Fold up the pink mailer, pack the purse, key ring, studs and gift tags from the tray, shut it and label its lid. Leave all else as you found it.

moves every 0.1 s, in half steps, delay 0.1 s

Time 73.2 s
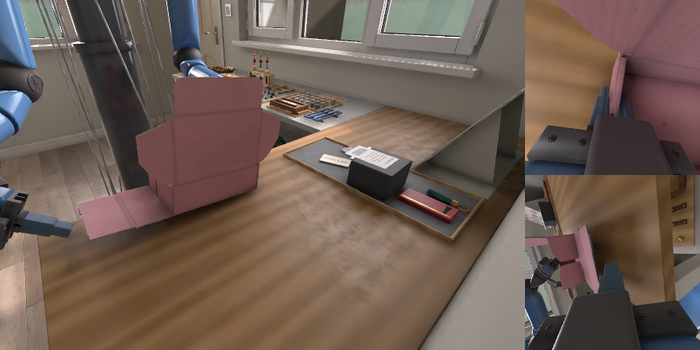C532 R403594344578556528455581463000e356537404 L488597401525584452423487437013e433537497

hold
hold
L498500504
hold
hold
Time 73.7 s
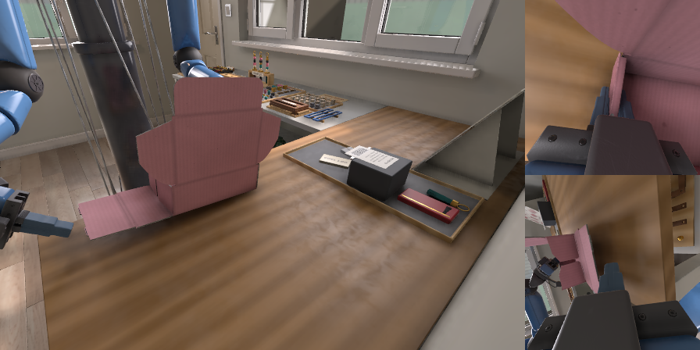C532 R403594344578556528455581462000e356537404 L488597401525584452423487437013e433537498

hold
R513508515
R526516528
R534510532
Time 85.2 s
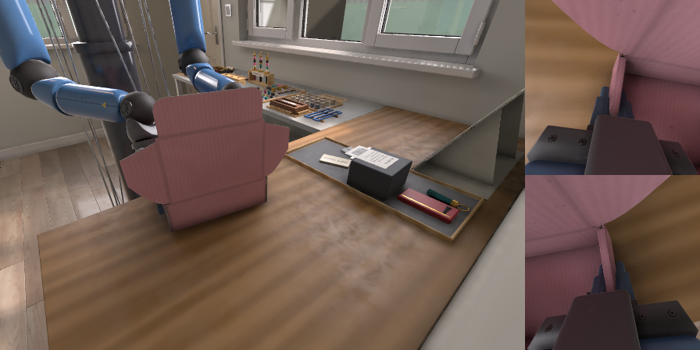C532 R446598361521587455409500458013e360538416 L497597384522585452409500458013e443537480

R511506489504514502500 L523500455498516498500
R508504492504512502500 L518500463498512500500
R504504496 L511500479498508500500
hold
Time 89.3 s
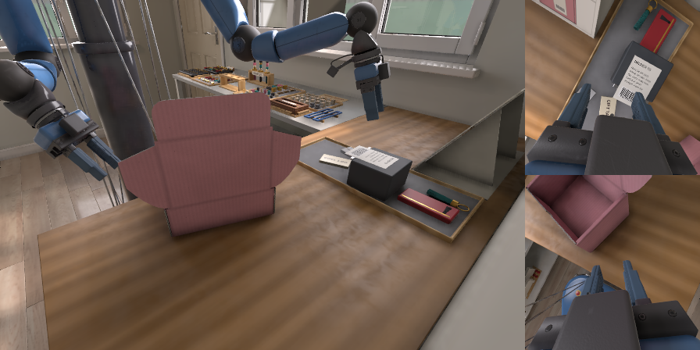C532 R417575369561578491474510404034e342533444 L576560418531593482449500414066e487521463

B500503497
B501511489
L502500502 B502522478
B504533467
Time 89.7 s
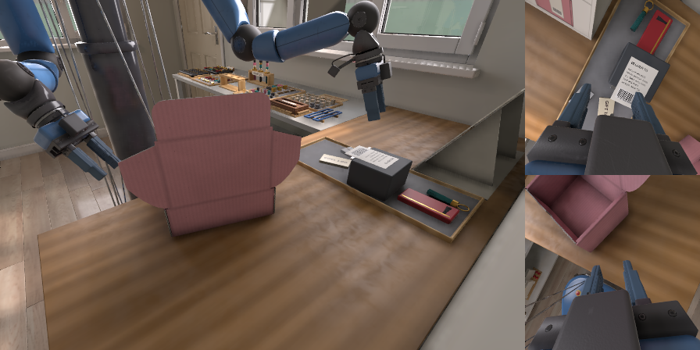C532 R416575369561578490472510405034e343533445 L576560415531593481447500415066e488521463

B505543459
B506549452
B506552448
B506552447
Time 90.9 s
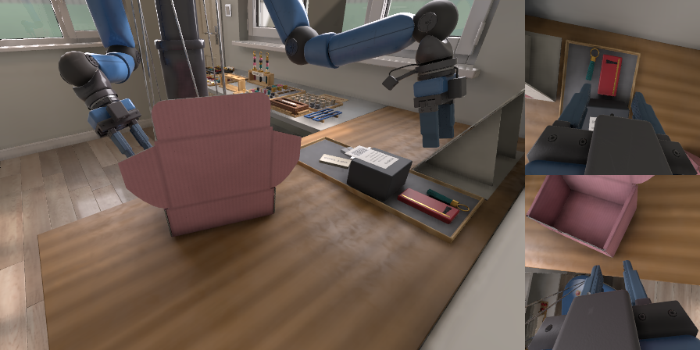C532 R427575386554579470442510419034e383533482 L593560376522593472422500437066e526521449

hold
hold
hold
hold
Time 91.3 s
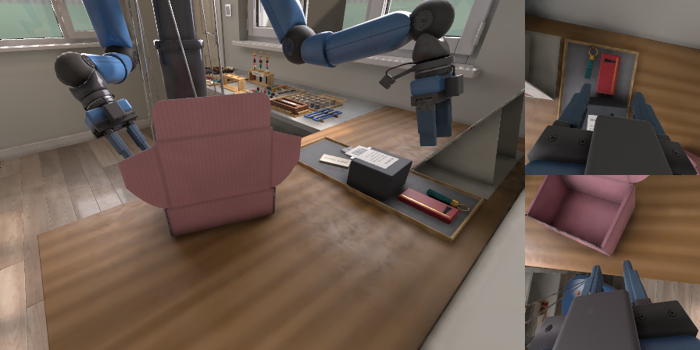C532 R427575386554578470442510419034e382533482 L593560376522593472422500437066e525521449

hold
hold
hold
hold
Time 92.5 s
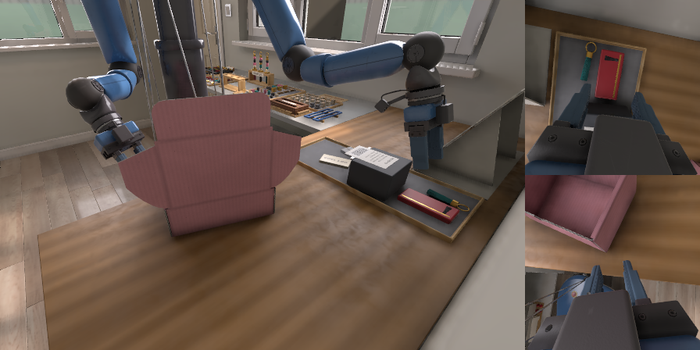C532 R427591385554578470442510419034e383546482 L593575376522593472422500437066e525535449

R500526502e500540500 L500526500e502538498
hold
hold
hold
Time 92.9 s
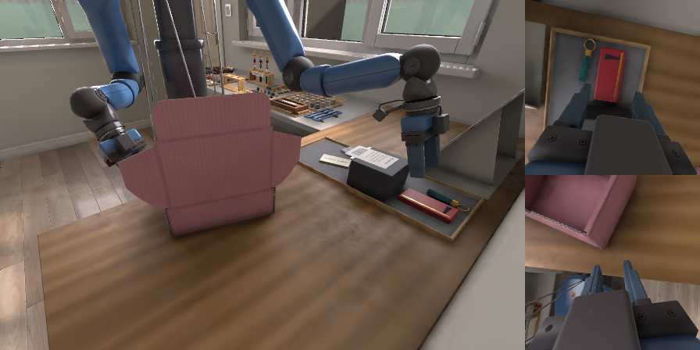C532 R427594386554578470442510419034e383551482 L593579376522593472422500437066e526539449

hold
hold
L504526500
L506550500
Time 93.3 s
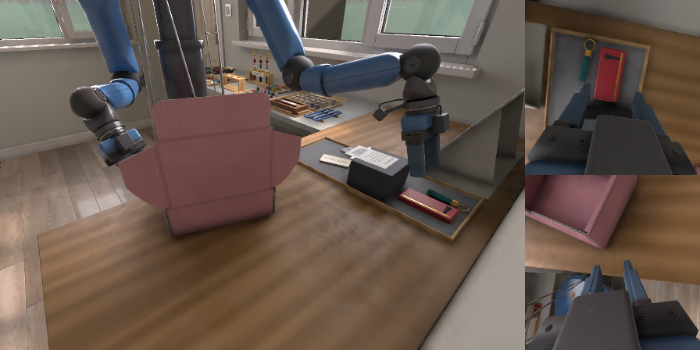C532 R427594386554578470442510419034e382551482 L593581376522593472422500437066e526539449

L508558502
L508556500
L508554496
L511550491
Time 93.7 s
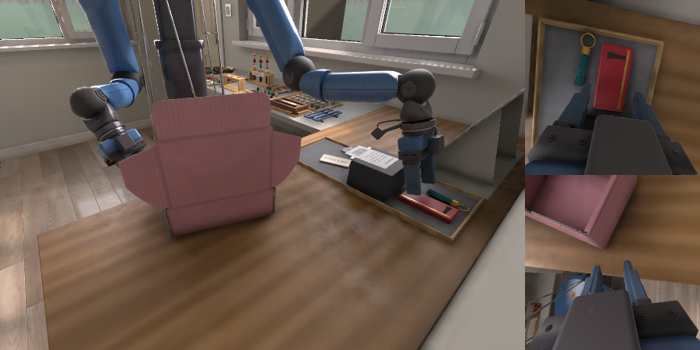C532 R427594386554578470442510419034e382551482 L595594376522593472422500437066e526539449

L509538490
L504526494
L502512496
hold
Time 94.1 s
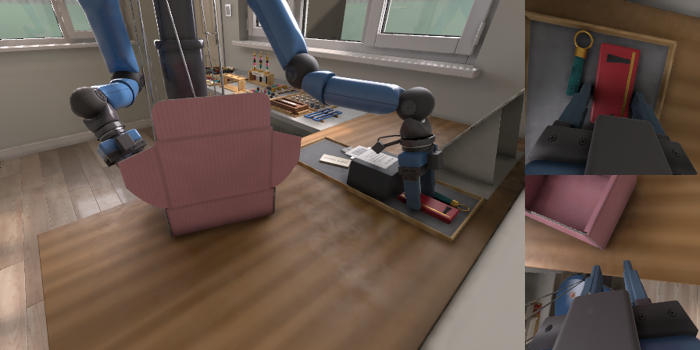C532 R427594386554578470442510419034e382551482 L596600374522593472422500437066e528537448

hold
L500500500500500500484
hold
hold
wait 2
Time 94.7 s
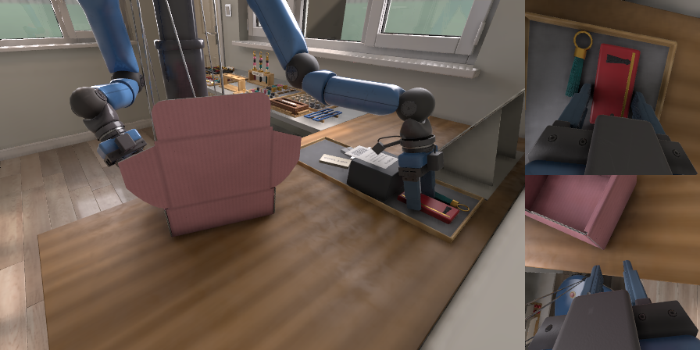C532 R427594386554578470442510419034e382551482 L596600374522593472422500437063e528537448

hold
hold
hold
L500488500500500500496
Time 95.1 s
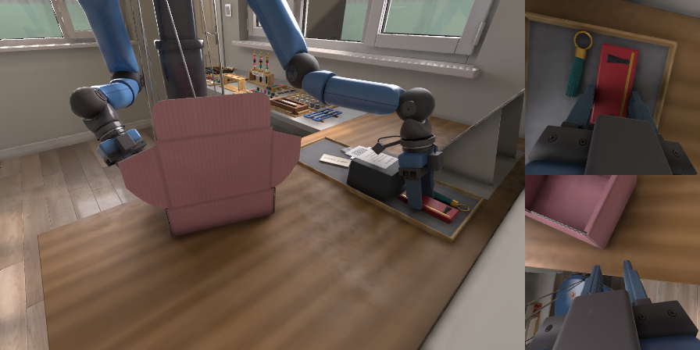C532 R427594386554578470442510419034e382551482 L596600374522593472422500437053e528537448

L498470502
L494440508
L485414517
L471406522
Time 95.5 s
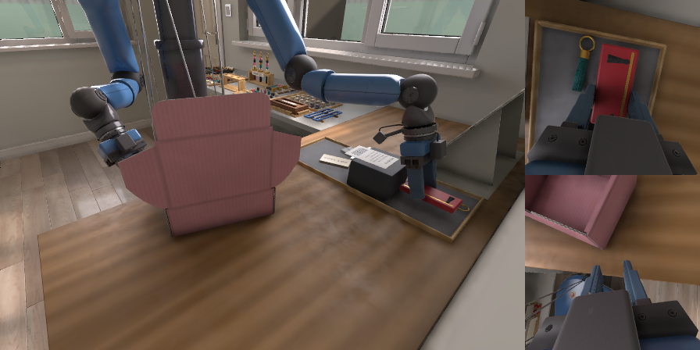C532 R427594386554578470442510419034e382551482 L595588376523593472422500437053e526539450

L456412525500502500505
L434430532502504502500
L420442533502504502500
L410452531502506500500
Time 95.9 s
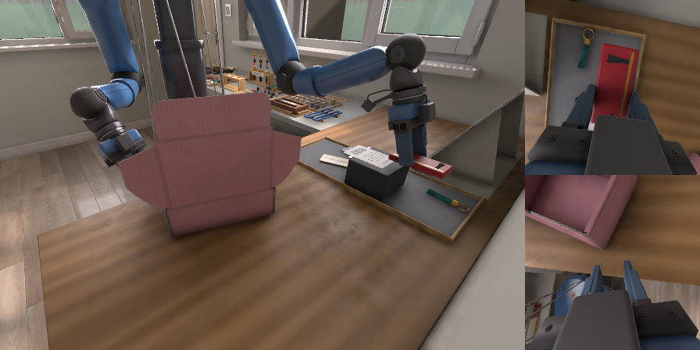C532 R427594386554578470442510419034e382551482 L582572382522593472421500439053e519545454

L408458527500506500500
L406464522500506502500
L404466522500506502500
L403468520500506500500
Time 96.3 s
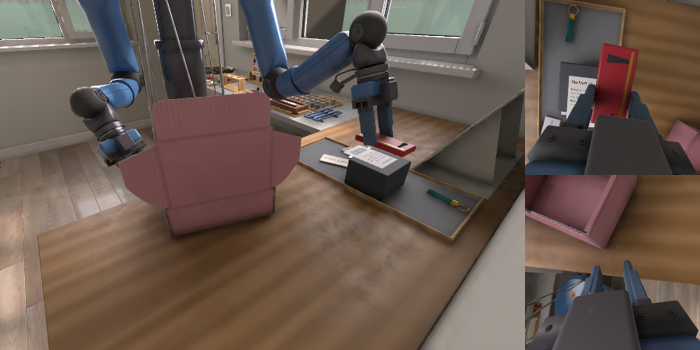C532 R427594386554578470442510419034e382551482 L564564387521593471419500442053e511549459

L401470518498506498500
L399470516494506498500
L401472512490506497500
L399476508490508495500
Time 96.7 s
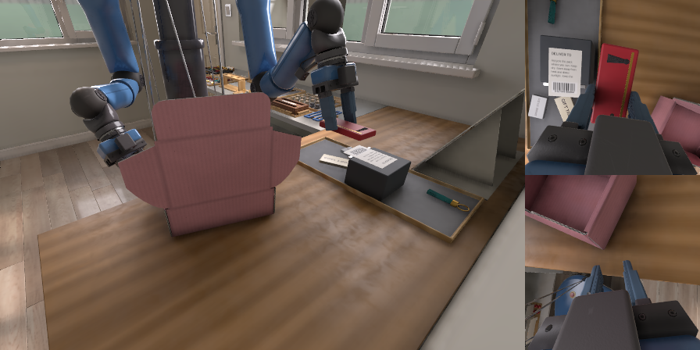C532 R427594386554578470442510419034e382551482 L539556391522591465416499446053e499553467

L397480506490508497500
L398486504490508499500
L396490502492510500500
L396494498494510502500
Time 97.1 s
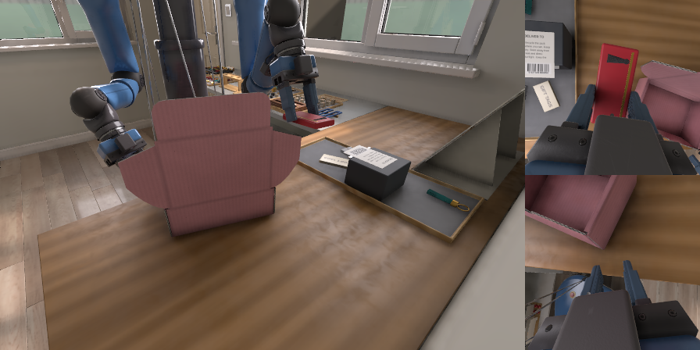C532 R427594386554578470442510419034e382551482 L517553392521588458413498452053e492555474

L396498494496510504500
L394506490500510504500
L395512486502510502500
L399520482504510502500
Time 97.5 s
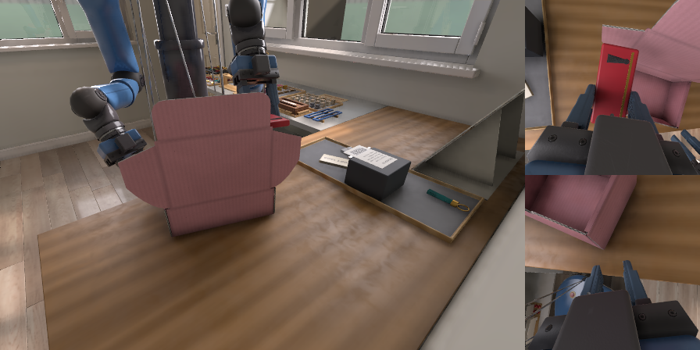C532 R427594386554578470442510419034e382551482 L494554390517588456409496458053e488555475

L401528476508510504500
L408536470510508503500
L414544465512508501500
L424554457512508501500
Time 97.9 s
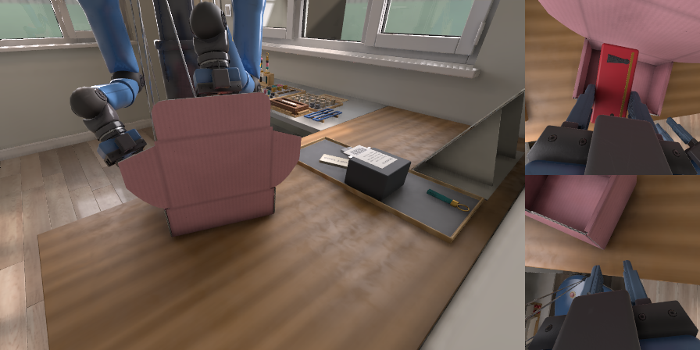C532 R427594386554578470442510419034e382551482 L475560385514591460407498463053e485555471

L437564452510506501500
L452578457506506500500
L466588466504504500500
L483596481502502502500
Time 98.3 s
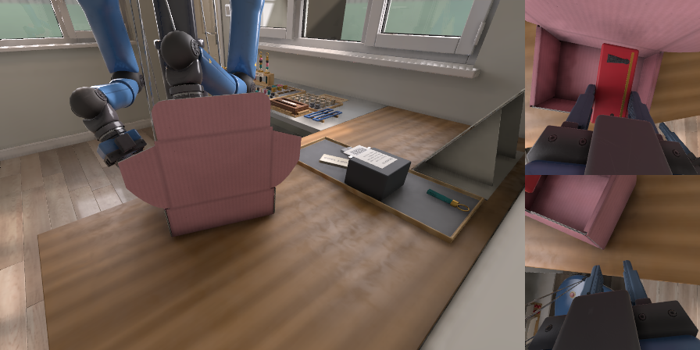C532 R427594386554578470442510419034e382551482 L462578374513593466406501467053e480553464

L494596494500502502500
L500584500
L502564502
L502542500
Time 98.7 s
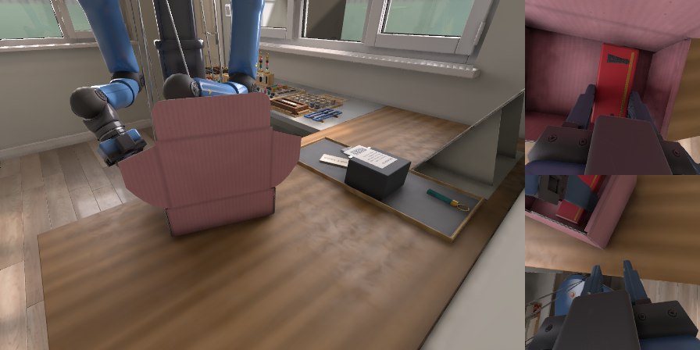C532 R427594386554578470442510419034e382551482 L461597374512593466405500468053e482554468

L502526500500500500515
L500514500
hold
hold
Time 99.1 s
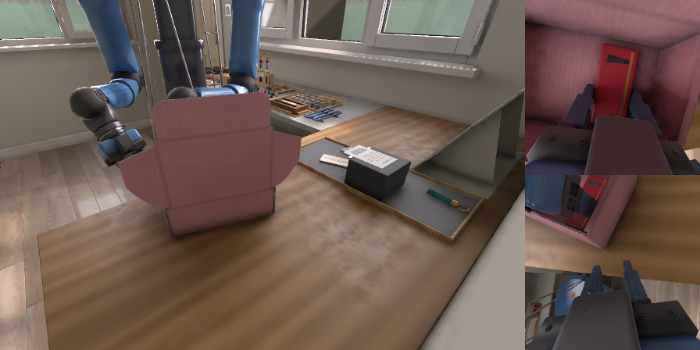C532 R427594386554578470442510419034e382551482 L461600374512593466405500468065e482554468

hold
hold
L500454500
L504408500
L516398501500498500500
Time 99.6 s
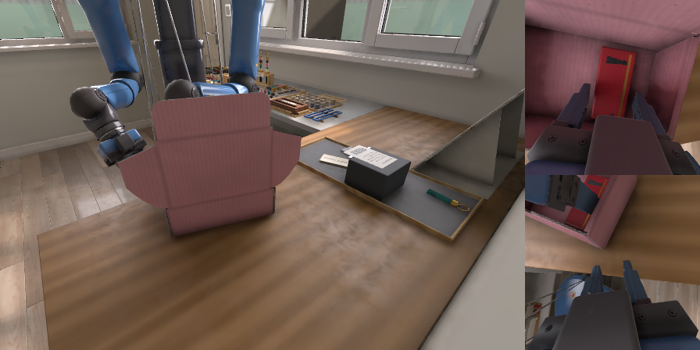C532 R427594386554578470442510419034e382551482 L462590374511593466405500468068e481554467

L534408504500498500497
L568440506500496500500
L596476510500494500500
L608492510500492500497
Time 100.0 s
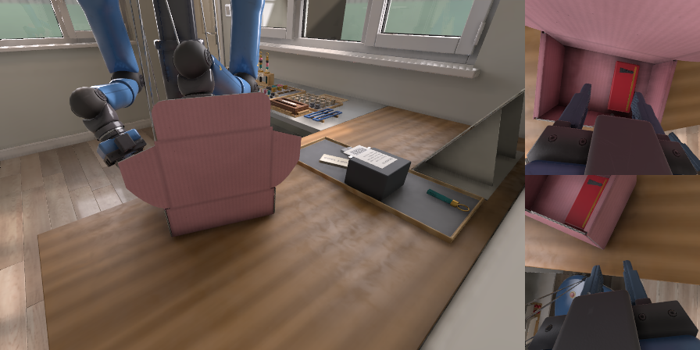C532 R427594386554578470442510419034e382551482 L475577375512593466406499465065e484554467

L608496510500492498496
L606498510500494498497
L608496508500494498496
L608498508500494500500
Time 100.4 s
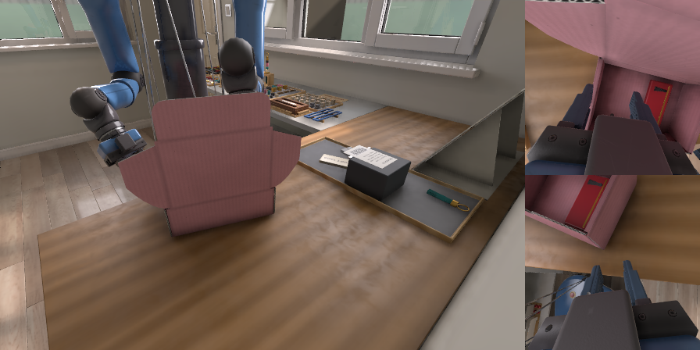C532 R427594386554578470442510419034e383551482 L499576377514593467408500460057e489554469

L608500508500492500500
L608500508500492498500
L606498506500494498495
L606498506500494498500
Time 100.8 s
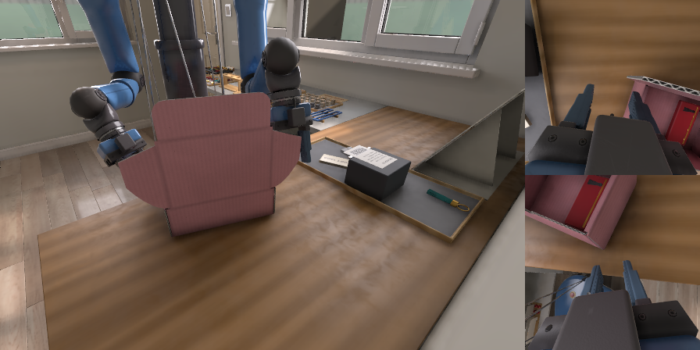C532 R427594386554578470442510419034e382551482 L523576379515593468410500456052e495554468

L608500507500494498500
L608502507500492500500
L606500506500492500495
L606500506500494498500
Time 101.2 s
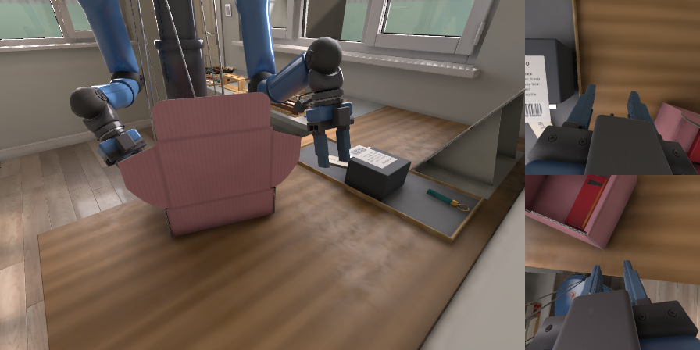C532 R427594386554578470442510419034e382551482 L547577381517593469413499451047e502552464

L606500506500494498500
L606502504500494500500
L608502505500494500495
L606502504500492498500
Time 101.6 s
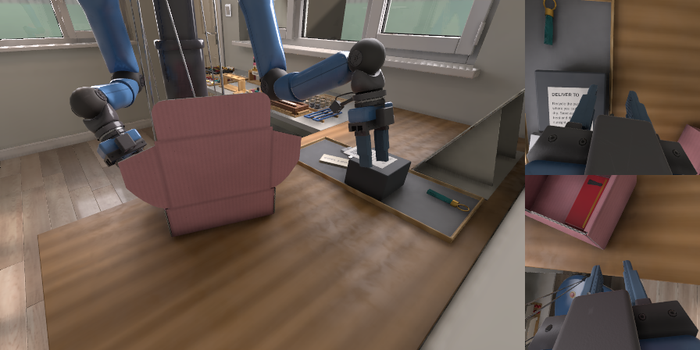C532 R427594386554578470442510419034e382551482 L568577382518594470414499448042e510549460

L606502504500492498500
L606504504500494500500
L606504504500494500496
L606504502500494498500
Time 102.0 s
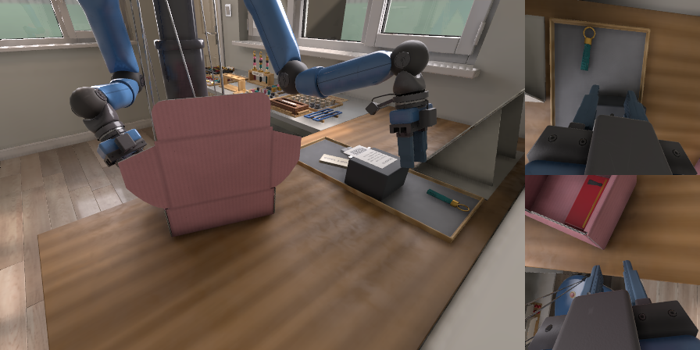C532 R427594386554578470442510419034e382551482 L595578383519594471418499443038e526541453

L598504502500494498500
L560502502
hold
hold
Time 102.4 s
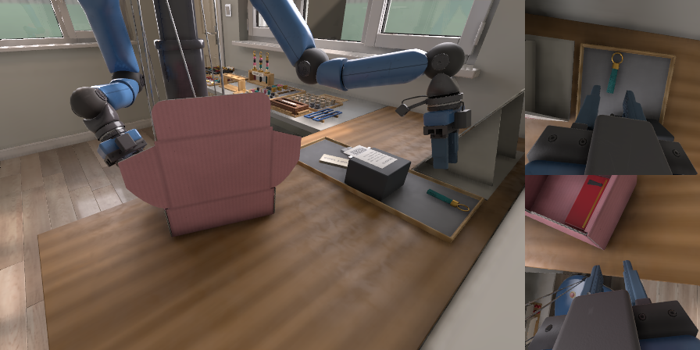C532 R427594386554578470442510419034e383551482 L609579383520594471419500441038e535534450

hold
hold
hold
L502502498
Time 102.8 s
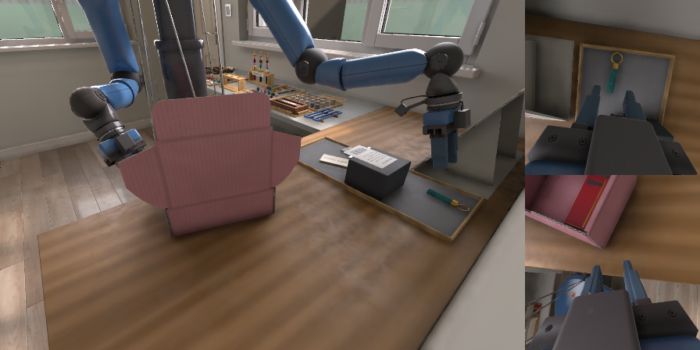C532 R427594386554578470442510419034e382551482 L608579383521593471419500441038e535535450

hold
hold
hold
L504522492
L511548483500502500500
